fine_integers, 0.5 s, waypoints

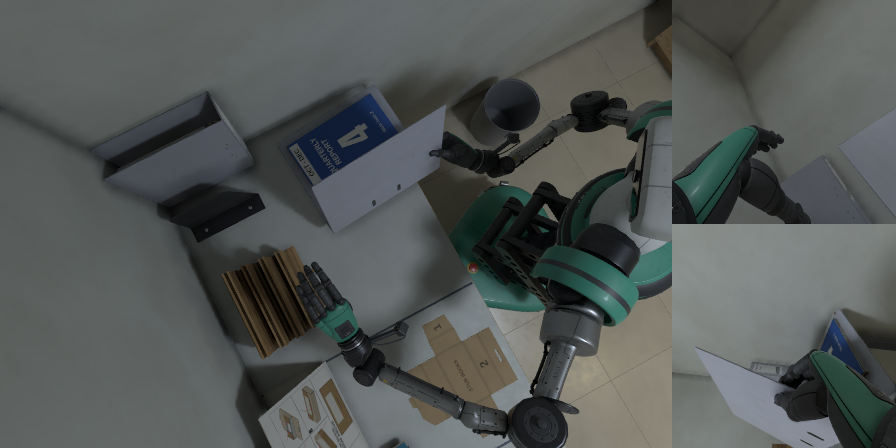R 498 106 966, 40 77 49, 92 -33 -23, 0, tips 15 42 124, 20 53 125, 5 53 125, -12 52 121, -27 50 109. L 526 527 1120, 90 -32 -30, -28 10 -95, 96, tips 15 12 123, 21 -105 124, 4 -106 126, -13 -107 122, -28 -105 102. Base. Camera 491 502 2008, 8 -9 -99, -79 -61 -1
49808,10642,96636,-10996,-4780,-15920,0,1532,4196,12371,2049,5295,12459,475,5259,12540,-1183,5173,12126,-2750,4995,10940,52589,52666,112026,-12102,17161,-12553,9600,1540,1237,12298,2128,-10548,12431,430,-10608,12555,-1256,-10693,12158,-2850,-10456,10213,0,0,0

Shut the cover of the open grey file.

55046,8850,96319,-12454,-1364,-13561,0,2392,8876,8942,1922,2724,10992,475,3742,11662,-1090,4539,11776,-2566,4748,10841,52566,52674,112033,-12098,17159,-12554,9600,1545,1216,12295,2196,-10631,12395,433,-10620,12554,-1236,-10672,12126,-2795,-10396,10260,-6,9,1
